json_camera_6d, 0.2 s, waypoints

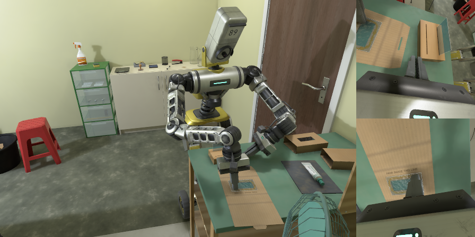R 219 260 870, 15 95 28, -99 16 -2, 0. L 303 162 1007, -68 63 37, -5 -54 84, 5. Base. Camera 638, -4 -90 -44
{"right": {"position": [0.219, 0.260, 0.870], "rotation": [0.061, 0.275, -0.960, -0.987, 0.159, -0.017], "gripper": 0.000}, "left": {"position": [0.303, 0.162, 1.007], "rotation": [-0.730, -0.556, -0.397, -0.048, -0.539, 0.841], "gripper": 0.005}, "base": [0.000, 0.000, 0.000]}

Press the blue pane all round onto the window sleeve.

{"right": {"position": [0.218, 0.252, 0.874], "rotation": [0.063, 0.280, -0.958, -0.987, 0.157, -0.019], "gripper": 0.000}, "left": {"position": [0.303, 0.163, 1.007], "rotation": [-0.730, -0.555, -0.399, -0.048, -0.540, 0.840], "gripper": 0.008}, "base": [0.000, 0.000, 0.000]}
